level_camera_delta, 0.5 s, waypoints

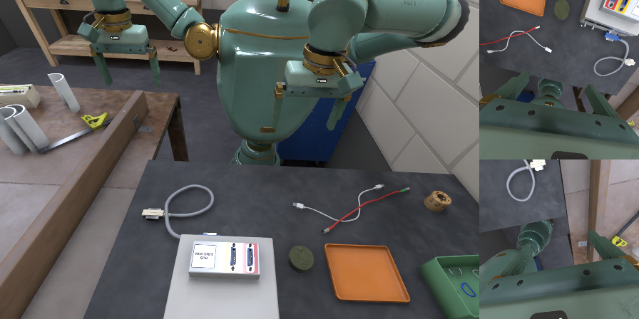R -255 288 544, 0 100 0, -100 0 -2, 110. L 149 287 394, 0 100 0, -100 0 -2, 110. Base. Camera 595, 4 72 70, 100 -5 0

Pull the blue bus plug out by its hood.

R501500500500500500500 L501500501500500500500 B492487383
